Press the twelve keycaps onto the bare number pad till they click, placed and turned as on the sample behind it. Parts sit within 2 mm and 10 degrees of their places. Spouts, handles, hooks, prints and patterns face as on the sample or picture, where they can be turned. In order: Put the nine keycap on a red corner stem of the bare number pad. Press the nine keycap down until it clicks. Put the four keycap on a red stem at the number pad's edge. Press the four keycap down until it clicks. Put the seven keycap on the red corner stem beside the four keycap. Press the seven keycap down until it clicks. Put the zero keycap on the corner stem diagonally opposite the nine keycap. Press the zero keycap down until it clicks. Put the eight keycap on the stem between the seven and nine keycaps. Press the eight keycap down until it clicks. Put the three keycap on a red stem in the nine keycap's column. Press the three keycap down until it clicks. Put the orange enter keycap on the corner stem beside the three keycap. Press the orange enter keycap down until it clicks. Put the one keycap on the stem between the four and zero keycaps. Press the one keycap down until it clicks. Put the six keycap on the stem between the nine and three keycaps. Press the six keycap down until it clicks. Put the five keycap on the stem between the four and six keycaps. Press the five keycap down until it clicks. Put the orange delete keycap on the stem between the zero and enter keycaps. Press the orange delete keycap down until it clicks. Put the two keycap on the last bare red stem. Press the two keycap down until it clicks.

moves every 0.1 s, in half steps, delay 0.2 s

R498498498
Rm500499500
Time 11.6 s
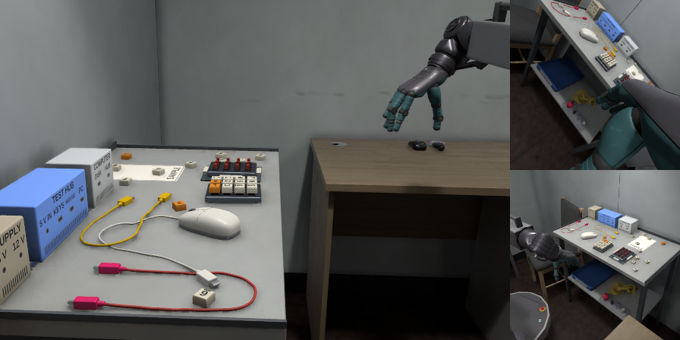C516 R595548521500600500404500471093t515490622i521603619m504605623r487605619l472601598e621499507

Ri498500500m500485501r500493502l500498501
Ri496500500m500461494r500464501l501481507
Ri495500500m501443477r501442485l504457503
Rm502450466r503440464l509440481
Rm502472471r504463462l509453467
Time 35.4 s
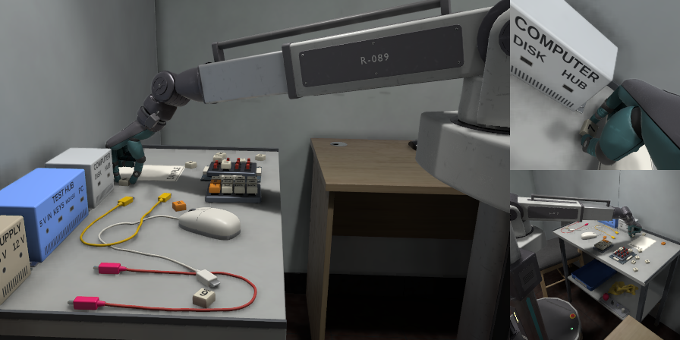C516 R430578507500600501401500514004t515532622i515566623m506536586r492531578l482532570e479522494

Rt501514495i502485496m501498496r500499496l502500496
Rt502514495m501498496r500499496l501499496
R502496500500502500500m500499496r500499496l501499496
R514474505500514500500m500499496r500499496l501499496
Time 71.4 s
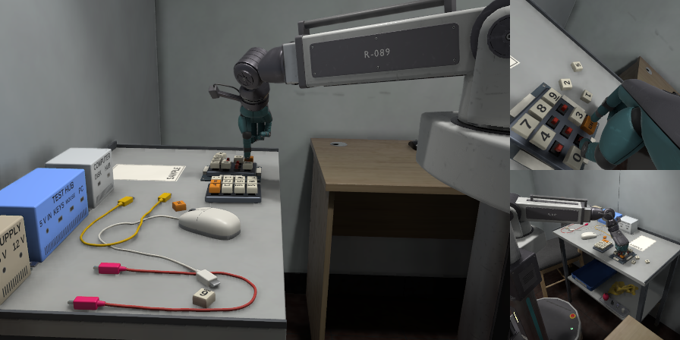C516 R498567532500600494503506600013t515525622i516570623m506536587r491531578l482532570e520511490

R482518578508486499500i499499500
R486528553506492500500
R492532529504496500500
R497520510
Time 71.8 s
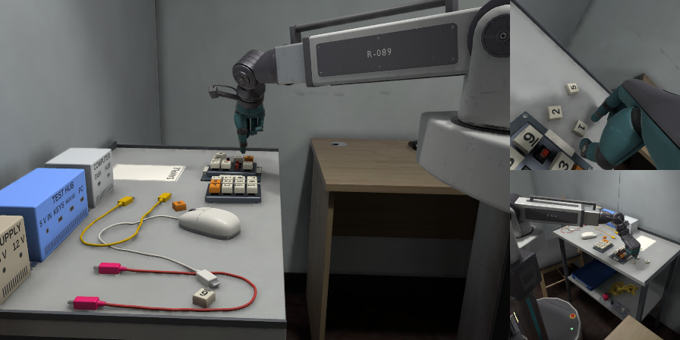C516 R494570550501600499493501600013t515525622i515570623m506536587r491531578l482532570e517515506

R498506500502498500500
hold
hold
R500516498
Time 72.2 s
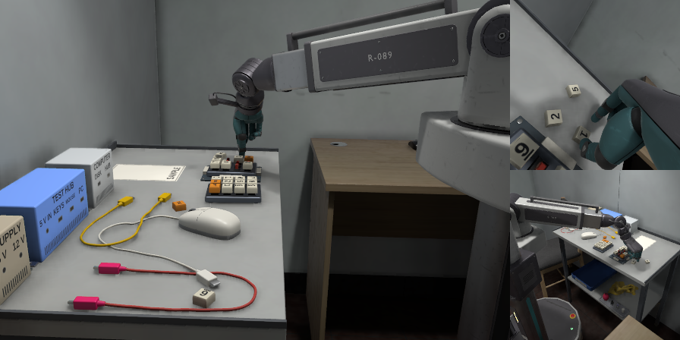C516 R494573552501600500491500600013t515525622i515569623m506536587r491531578l482532570e517517507

R500530498
R498526500
R498514500
hold
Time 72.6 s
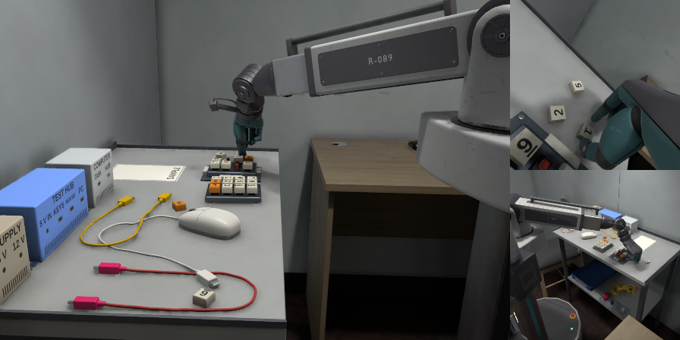C516 R494577551501600500491500600013t515525622i515569623m506536587r491531578l482532570e517520507

hold
hold
Rt500502500i501495499
Rt500504500i501493499
Ri501496499
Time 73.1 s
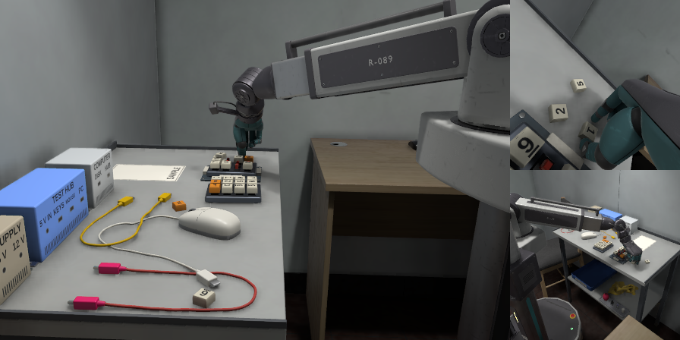C516 R494578552501600500491500600012t515526622i515568623m506536587r491531578l482532570e517521507

Rt500504500i500501500
Rt500504500
Rt500504500i500499500
Rt500502500i500505501
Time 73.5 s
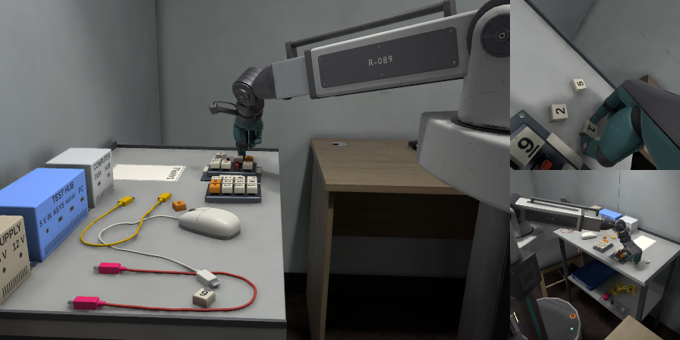C516 R494578552501600500491500600006t515530622i516566622m506536587r491531578l482532570e517521507

Rt500505499i500499500m500500499r500500499l501500499
Rt501511496i501491498m500498496r500499496l501499497
Rt502516494i502483496m500498496l502499496
Rm500498496r500499496l502499496
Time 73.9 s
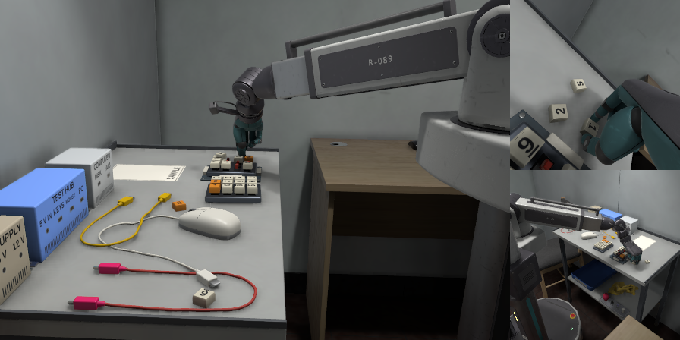C516 R494578552501600500491500600003t515534621i516566623m506536585r491531577l482532569e517521507

Rm500498496r500499496l502500496
Rm500498496r500499496l501499496
Rm500499496r500499496l501499496
Rm500499496r500499496l501499496
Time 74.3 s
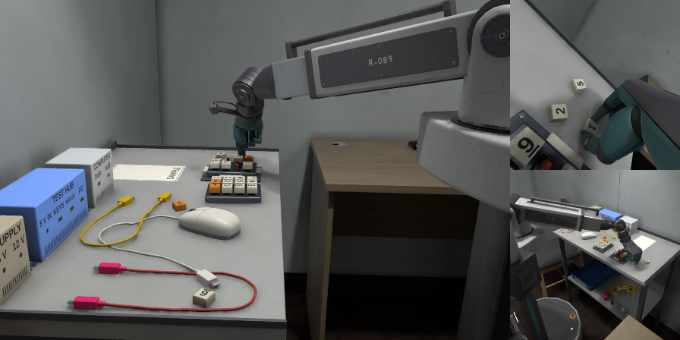C516 R494578552501600500491500600000t515534621i515566622m507534581r492530573l484531564e517521507

Rt501514495m500499496r500499496
Rm500499496r500499496
R498486496500494500500m500499496r500499496l500501499
R499462492500482500500
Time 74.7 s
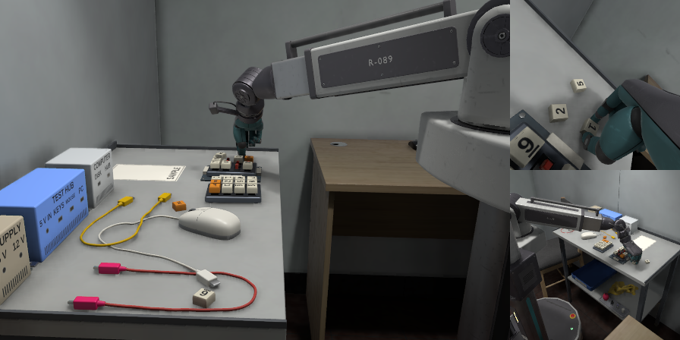C516 R494578552501600500491500600000t515534621i515566622m507532575r492528569l484530559e517521507

R499446486500460500500m500500497r500500497l500501499
R498444478500436500500
R498460472500420500500
R498478470500414500500m500501498r500500497
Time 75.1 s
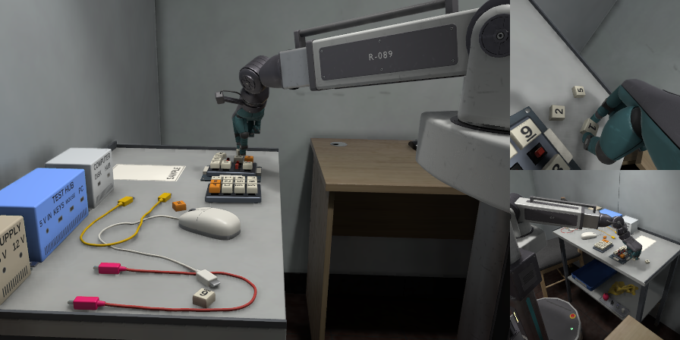C516 R494568549501600500464500593000t515534621i515566622m507532572r492528566l483531557e524513506

R496494468500410500500
R496498468500410502500
R496500470498410502500
R496500470498410500500
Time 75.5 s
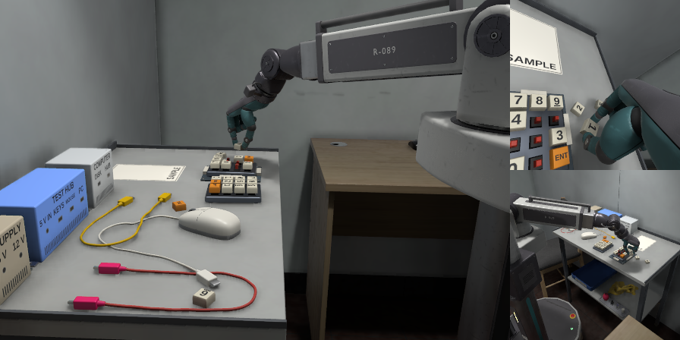C516 R494566543502600501416500554000t515534621i515566622m507533570r492528565l483531557e533511510

R496500470498410500500
R496500468498410500500
R496500468498410500500
R496500468498412500500
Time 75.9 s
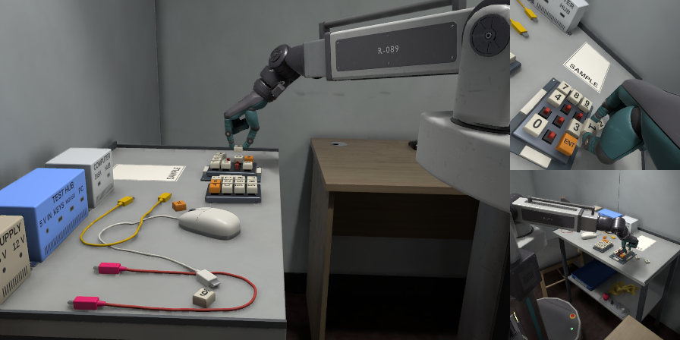C516 R493566537501600502400501493000t515534621i515566622m507533570r492528565l483531557e534511521

R496500468496410498500
R498502468498410498500
R498502470498410498500
R498500468498410496500
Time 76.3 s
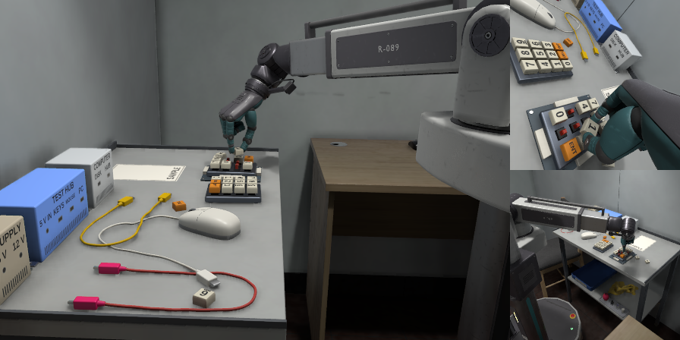C516 R492566530500600502425501434000t515534621i515566622m507533570r492528565l483531557e525511530

R496502470498414496500
R496504472498420498500
R496506478498438498500
R497508484498462496500
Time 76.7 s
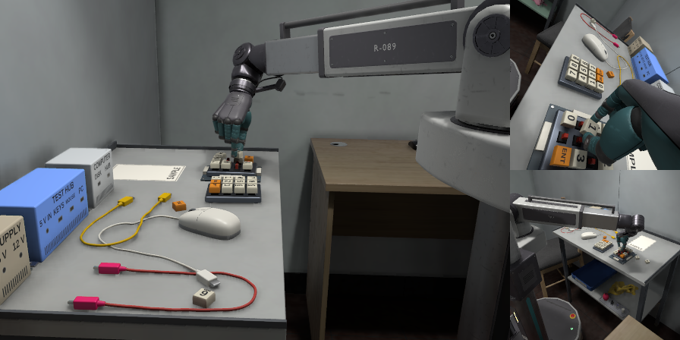C516 R492566524499600501477501403000t515534621i515566622m507533570r492528565l483531557e511512532

R497508492500482496500
R498504496500492498500
hold
R500500498
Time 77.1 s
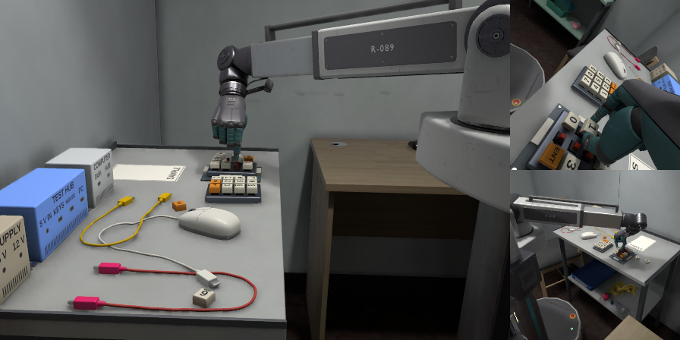C516 R492567523500600501495501400000t515534621i515566622m507533570r492528565l483531557e506513531

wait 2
R500504498500502500500t501511496i501489498
R500508496500504500500t500504499i500496500r500500499
R500512496t500499500i501500500r500500501l501500500
R500512498i501500500r499500500l500500499
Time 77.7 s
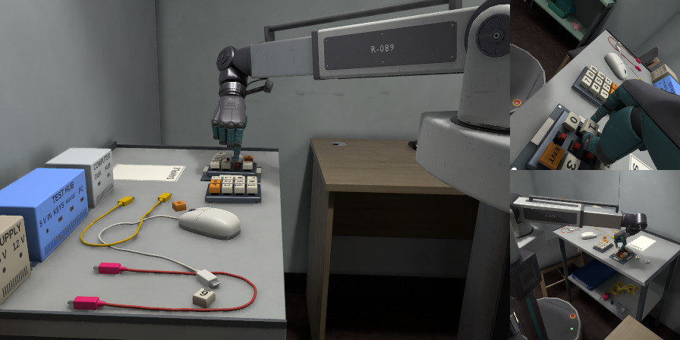C516 R492568522500600500495500400000t515534621i515566623m507533570r492528565l483531557e506514531

R498510498t500499500i500500499r500500499l499500500
R498504498t500499500i499501500r500500499l500500501
R498498498t500497500i499503500l500500501
R500492498i500503500
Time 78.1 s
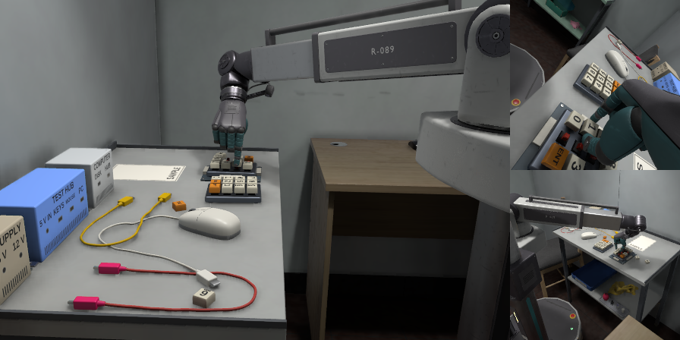C516 R492570522500600500494500400003t515532621i516567623m507533570r492528565l483531556e506516531

R500492498t500497500m500500502r500500501l500500502
Rt500495500m500500506r500500503l500501504
Ri500501500m500501505r499502507l500500505
Rt501496500m500502509r499502507l500501509
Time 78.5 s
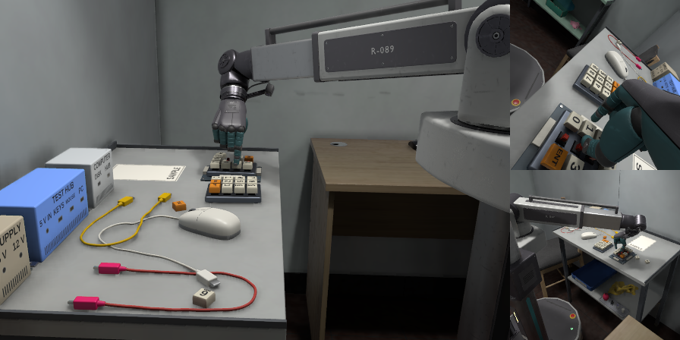C516 R492569522500600500494500400007t515529621i515570623m507533571r492528566l483531558e506515531

R498498500m500501506r500501505l500500505
R498490504504500500500m500501504r500500504
R497482510508500499500m499501503r500501503l500501502
R497484518512500499500m499501503r499502504l500501506
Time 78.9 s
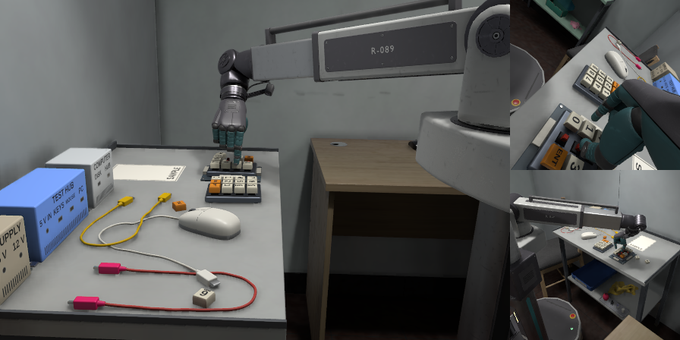C516 R492569522500600500494500400013t515525621i515571623m507534580r492530573l482531565e506515531

R498494522514500499500m500501503l500501505
R497502518512500499500m500501503
R497508508m500501503
R498512502
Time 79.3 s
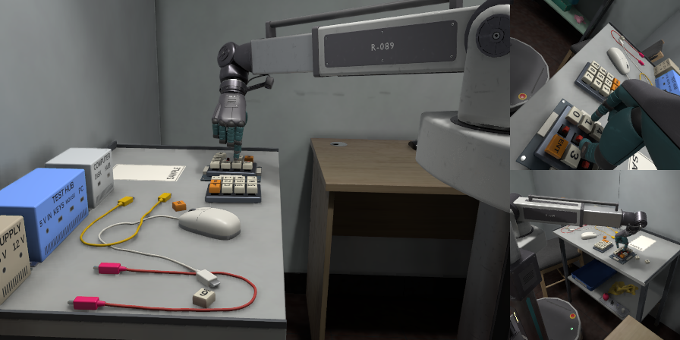C516 R492566527501600509494509401014t515524621i515571623m506535583r491531578l482532570e506511531

R498516500502500500500m500501502
R498518500
R498522500
R498522500
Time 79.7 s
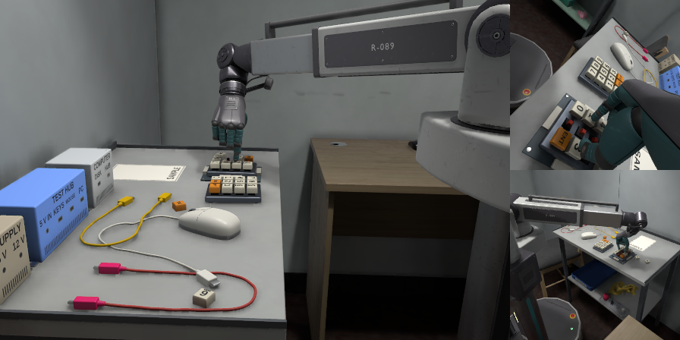C516 R492568528501599510494510401014t515524621i515571623m506536586r491532579l482532570e506512531

hold
Ri500503500
hold
R498516500t500497501i500506501
R499496480502496500500i500508501
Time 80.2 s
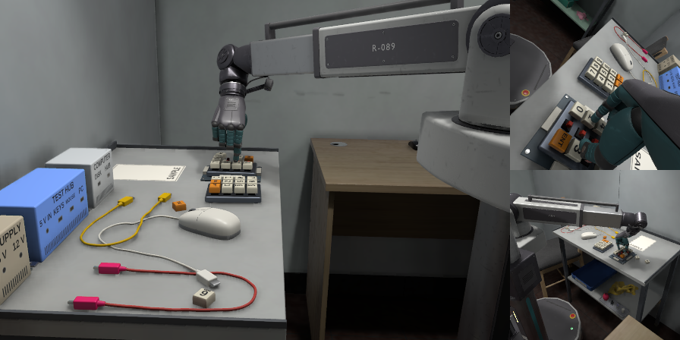C516 R492568527501600509494509401013t515524621i515569622m506537587r491532579l482532570e505512532

R496474452500490500500i500509500
R495464412500480500500i500505500
R495472382498472500500i500499500
R496488364498468500500
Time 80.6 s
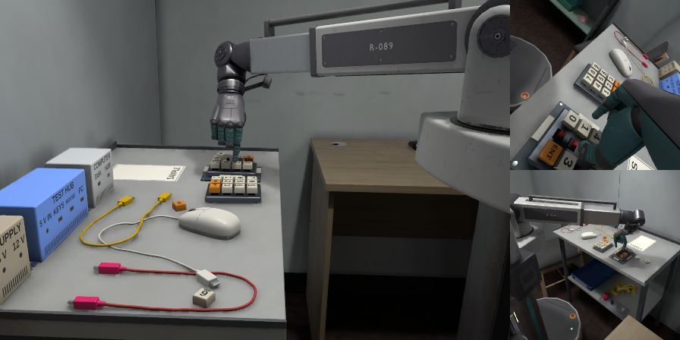C516 R491564518500600509502509400020t515522622i515577623m506537587r491532579l482532570e504508523

R496498360498468498500i500498500
R495502358496468498500
R494502360496466498500
R494500360496466498500
